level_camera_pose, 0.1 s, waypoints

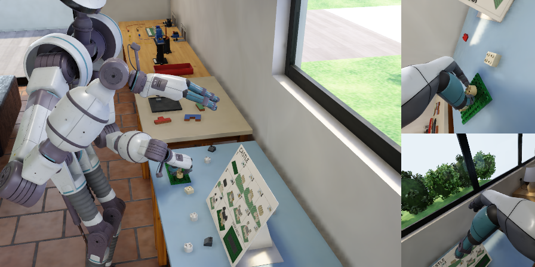R -19 506 1206, 57 61 55, 76 -14 -63, 119, tips 21 -14 152, 30 130 154, 6 130 155. L -100 1094 1720, -12 82 56, -98 1 -22, 13, tips 21 -34 153, 24 -80 154, 9 -55 78. Base. Camera 1135, 0 46 89, 100 0 0
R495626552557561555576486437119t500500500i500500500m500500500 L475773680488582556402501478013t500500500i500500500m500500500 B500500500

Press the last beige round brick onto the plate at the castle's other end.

R495626552557560556576486437119 L474774682488582556403502476000t502482495i502518495m500501501 B499500500
